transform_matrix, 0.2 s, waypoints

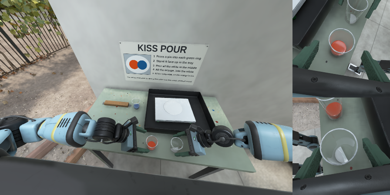R 338 -127 51, 1 72 -70, 100 0 1, 82. L 325 36 96, 16 -70 -70, -97 -24 1, 85. Base. Head 6 44. Camera 130 9 579, 72 7 -69, 10 -99 0
right matrix: -0.006 1.000 0.006 0.338 0.697 0.000 0.717 -0.127 0.717 0.009 -0.697 0.051; gripper: 0.082
left matrix: 0.172 -0.972 0.162 0.325 -0.674 -0.236 -0.700 0.036 0.719 0.011 -0.695 0.096; gripper: 0.085
base: 0.000 0.000 0.000
head: 0.104 0.768

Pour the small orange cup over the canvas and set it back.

right matrix: -0.006 1.000 0.005 0.338 0.696 0.001 0.718 -0.151 0.718 0.008 -0.696 0.082
left matrix: 0.170 -0.972 0.163 0.329 -0.673 -0.236 -0.701 0.019 0.720 0.010 -0.694 0.071; gripper: 0.082
head: 0.106 0.769
